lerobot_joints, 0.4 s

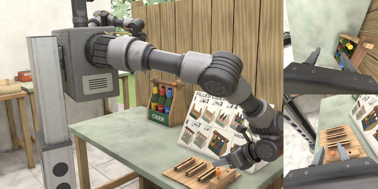R joints 78 61 -130 66 -42 71 -2, 392 -457 114, -20 82 -53, 97 24 1, 41. L joints 123 44 -124 108 -74 19 69, 499 350 340, 0 0 -100, 99 15 0, 66. Torso joints 773. Camera -253 -1112 592, 44 86 -23, 88 -47 -5
{"right_j1.pos": 78.0, "right_j2.pos": 60.5, "right_j3.pos": -129.9, "right_j4.pos": 65.6, "right_j5.pos": -41.8, "right_j6.pos": 70.7, "right_j7.pos": -2.0, "right_grip.pos": 38, "left_j1.pos": 123.1, "left_j2.pos": 44.1, "left_j3.pos": -123.5, "left_j4.pos": 108.3, "left_j5.pos": -74.1, "left_j6.pos": 18.9, "left_j7.pos": 68.5, "left_grip.pos": 60, "t1.pos": 773.2}

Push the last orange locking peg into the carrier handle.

{"right_j1.pos": 70.6, "right_j2.pos": 56.6, "right_j3.pos": -128.3, "right_j4.pos": 58.3, "right_j5.pos": -37.7, "right_j6.pos": 73.5, "right_j7.pos": -2.0, "right_grip.pos": 38, "left_j1.pos": 123.1, "left_j2.pos": 44.2, "left_j3.pos": -123.5, "left_j4.pos": 108.4, "left_j5.pos": -74.1, "left_j6.pos": 18.9, "left_j7.pos": 68.6, "left_grip.pos": 60, "t1.pos": 773.3}
